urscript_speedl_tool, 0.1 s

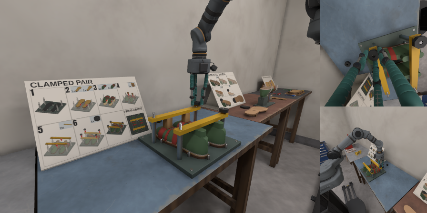R 176 163 704, 0 100 0, 90 0 -43, 35. Base. Camera 311, 0 26 97, 100 0 0

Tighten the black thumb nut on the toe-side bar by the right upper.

speedl(in_tool([0.000, 0.000, 0.000, 0.00, 0.00, 0.00]), a=5)
rq_move(200)
set_base([0.000, 0.000, 0.00])
